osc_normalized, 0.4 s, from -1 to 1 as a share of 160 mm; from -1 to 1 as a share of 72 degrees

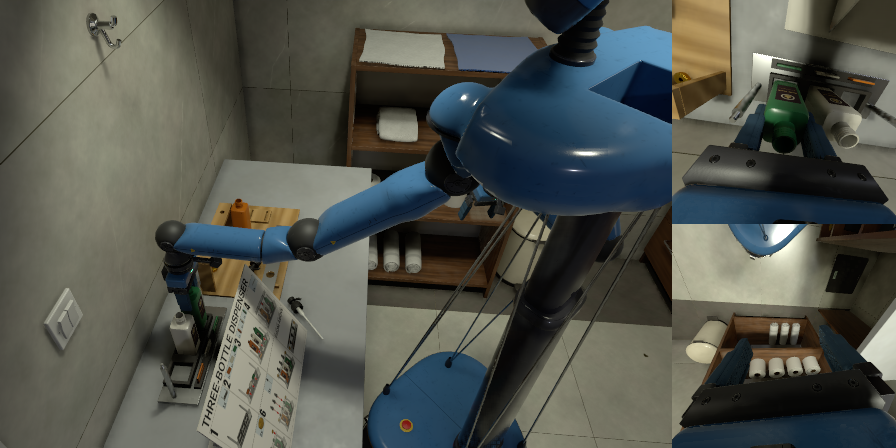R 251 -231 959, 24 -2 -97, 45 89 9, 94. L 509 640 961, 0 0 -100, -72 70 0, 49. Base. Camera -352 888 1979, 56 -49 -67, -64 -77 2

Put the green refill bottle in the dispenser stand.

[0.000, 0.000, 0.000, 0.000, 0.000, 0.000, -1.00, 0.001, 0.000, -0.060, 0.000, 0.000, 0.000, 0.21, 0.000, 0.000, 0.000]
